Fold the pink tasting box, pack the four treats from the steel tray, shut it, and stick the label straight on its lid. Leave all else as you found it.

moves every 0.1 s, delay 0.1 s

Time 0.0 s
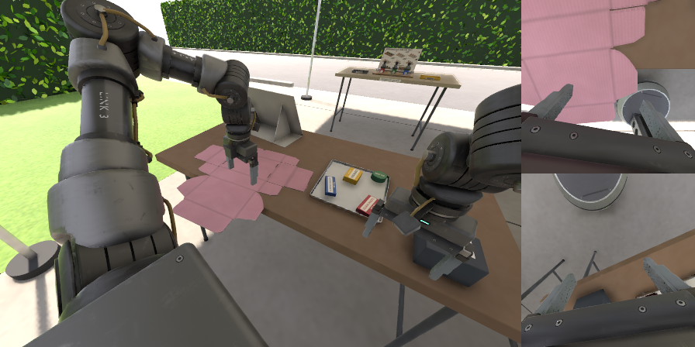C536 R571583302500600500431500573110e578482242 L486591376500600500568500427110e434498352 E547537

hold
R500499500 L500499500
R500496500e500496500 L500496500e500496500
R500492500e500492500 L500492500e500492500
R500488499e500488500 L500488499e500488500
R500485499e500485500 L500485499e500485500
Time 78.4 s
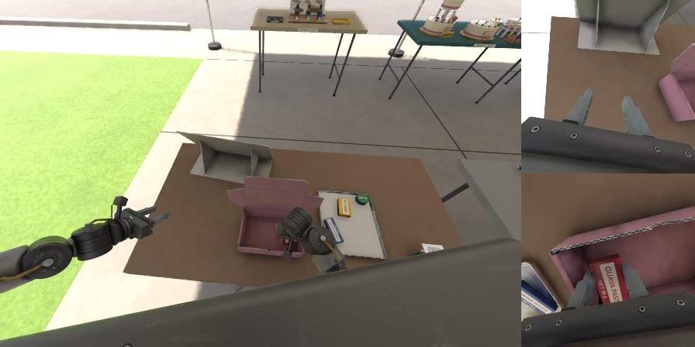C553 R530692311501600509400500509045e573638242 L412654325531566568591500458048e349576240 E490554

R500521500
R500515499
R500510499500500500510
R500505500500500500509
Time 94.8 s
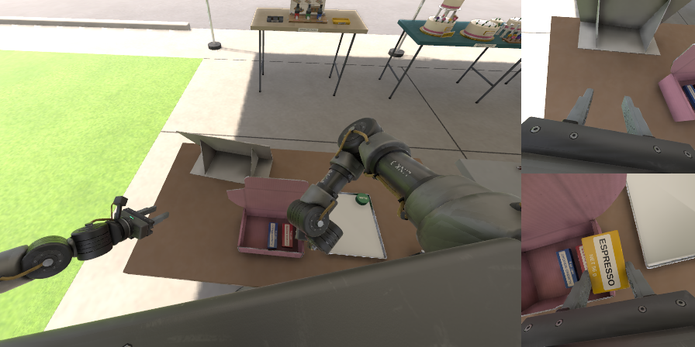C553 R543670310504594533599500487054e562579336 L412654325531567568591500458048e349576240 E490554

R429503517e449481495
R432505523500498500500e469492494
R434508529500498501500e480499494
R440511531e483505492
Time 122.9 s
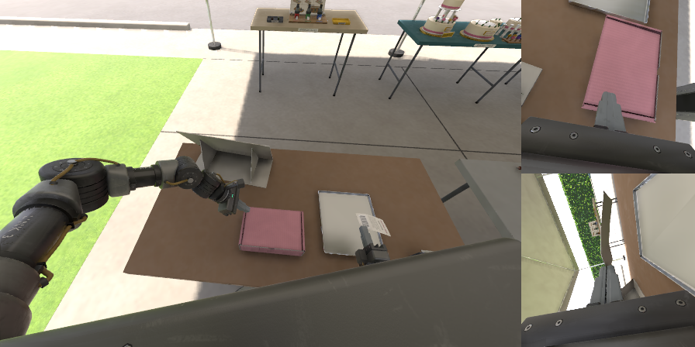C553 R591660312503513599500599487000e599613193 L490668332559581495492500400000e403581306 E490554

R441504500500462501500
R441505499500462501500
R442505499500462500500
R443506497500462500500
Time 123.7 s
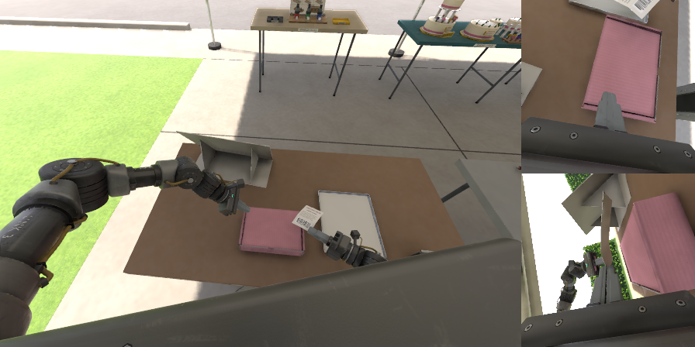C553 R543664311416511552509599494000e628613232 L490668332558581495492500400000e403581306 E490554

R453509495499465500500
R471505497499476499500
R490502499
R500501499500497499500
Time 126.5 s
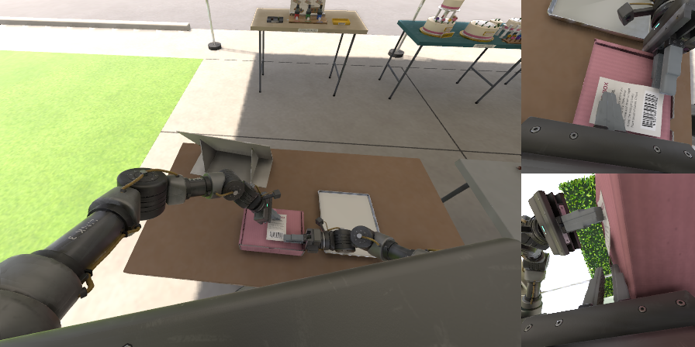C553 R524678307401511508511599499014e618621264 L521681329559581495491500400000e432592308 E490554

R532495497 L499499496
R547484496 L498491489
R545479496 L498490481
R524486498 L498497476
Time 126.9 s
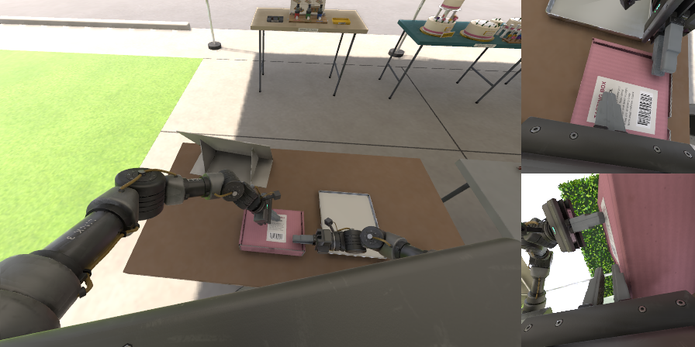C554 R535675306401511508511599499014e626615262 L520679327559581495491500400000e431592307 E490554

L498507478
R498499500 L497510489
L498508498
L500505501
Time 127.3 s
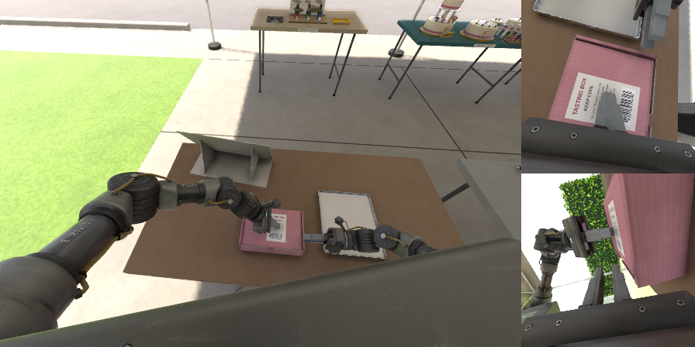C553 R541672306401511508511599499014e630612261 L520680319559581495491500400000e427594306 E490554

L501499496
L500490488
L499488480e488497500
L496496476e489502497
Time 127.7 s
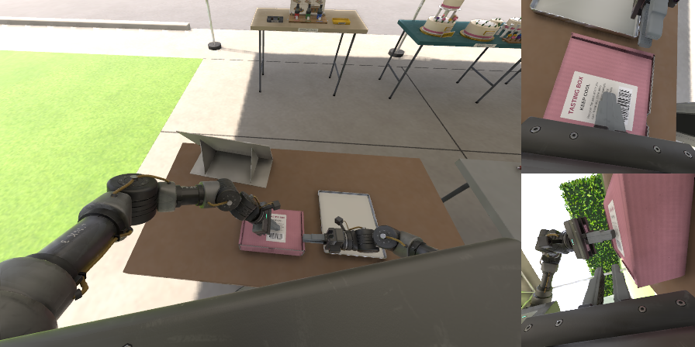C554 R541672306401511508511599499014e630612261 L519678316558581495491500400000e424594305 E490554

L497507478e494507494
L499512488
L500510497
L501506500
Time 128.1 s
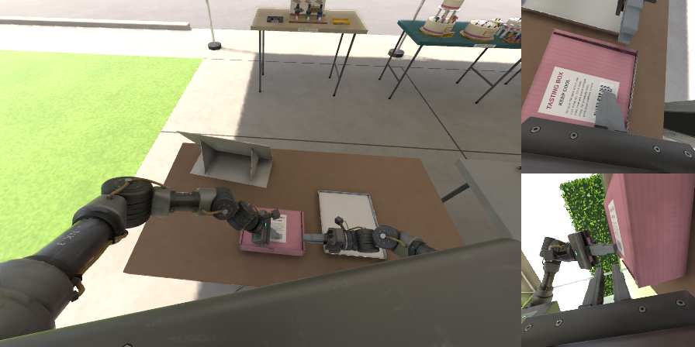C553 R541672306401511508511599499014e630612261 L519681309558581495491500400000e423596304 E490554

L500504501
hold
hold
hold
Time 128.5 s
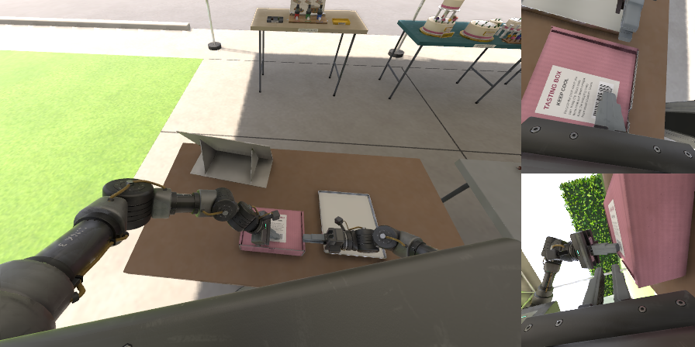C553 R541672306401511508511599499014e630612261 L519681310559581495491500400000e423597304 E490554

hold
hold
hold
R501500500
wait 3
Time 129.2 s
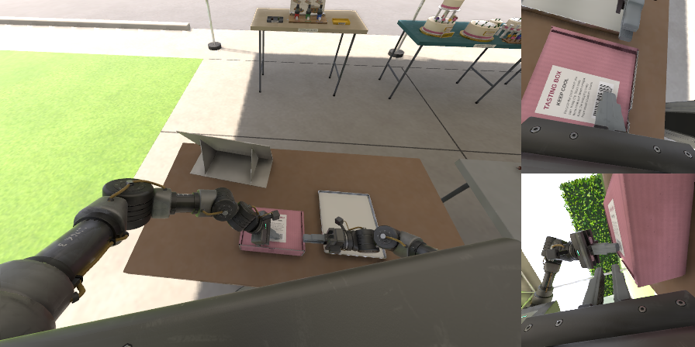C553 R542672306401511508511599499014e630612261 L519681309559581495491500400000e423597304 E490554

R505491500 L488488503
R511481499500500500520 L474472505500500500526
R514473498 L460460508
R513471497500500500540 L451459508500500500540e451466503
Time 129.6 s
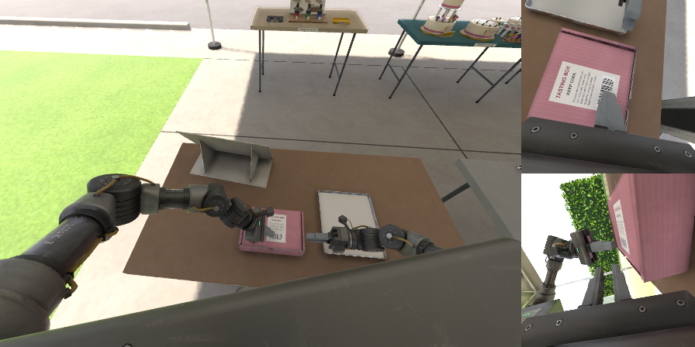C554 R544667305401511508511599499022e633609259 L512674310559581495491500400000e416593304 E490554

R513471497500500500527 L446460509500500500540e449462500
R513475498 L448466509500500500536
R508486499 L468480506
L488492503
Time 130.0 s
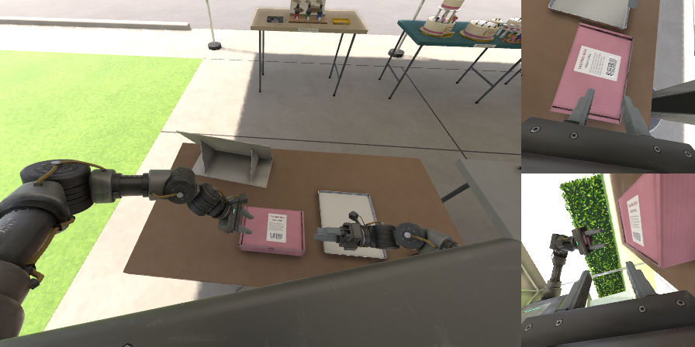C553 R550656304401512508512599499057e641601256 L491659314559581496492501400052e397580304 E490554

R501500500
hold
hold
hold
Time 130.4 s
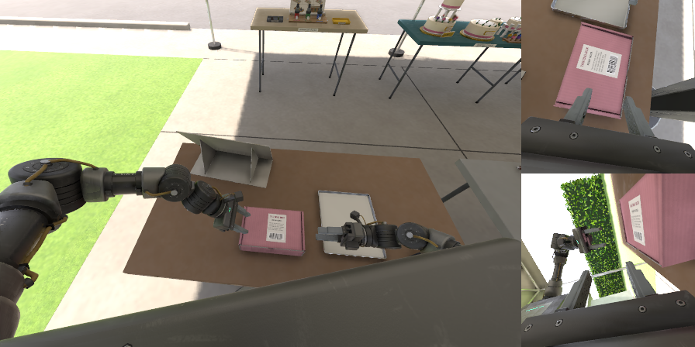C554 R550656304401511508511599499057e641600256 L490659314559581495491500400052e394578303 E490554

L499499499
hold
hold
R500500499
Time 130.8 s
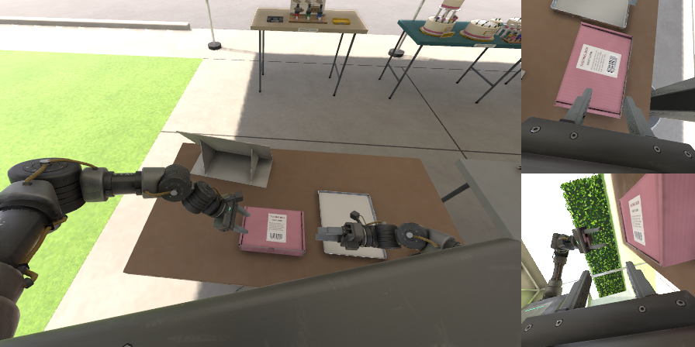C553 R550656304401511508511599499057e641600256 L490658314559581495491500400052e394578303 E490554

hold
hold
hold
hold
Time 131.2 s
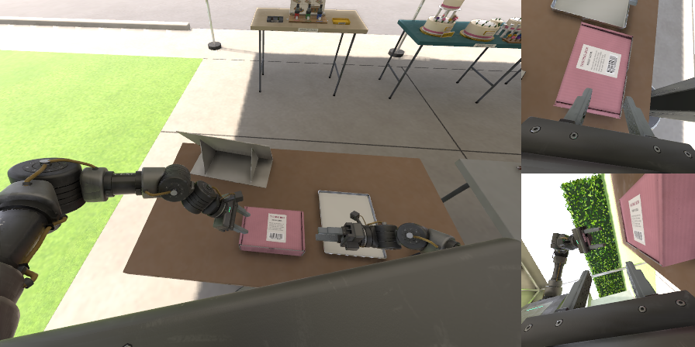C553 R550656304401511508511599499057e641600256 L490658314559581495491500400052e394578303 E490554

hold
hold
hold
hold
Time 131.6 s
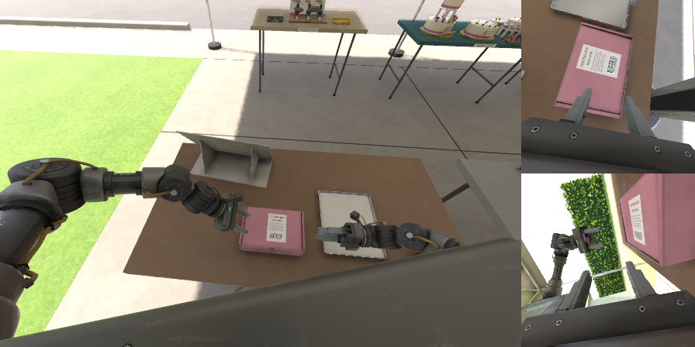C553 R550656304401511508511599499057e641600256 L490658314559581495491500400052e394578303 E490554

hold
hold
hold
hold
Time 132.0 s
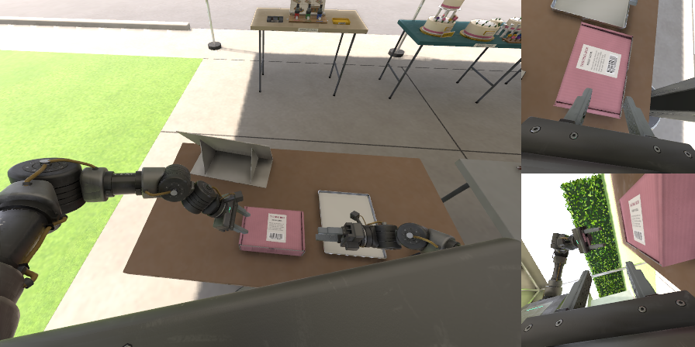C553 R550656304401511508511599499057e641600256 L490658314559581495491500400052e394578303 E490554

done
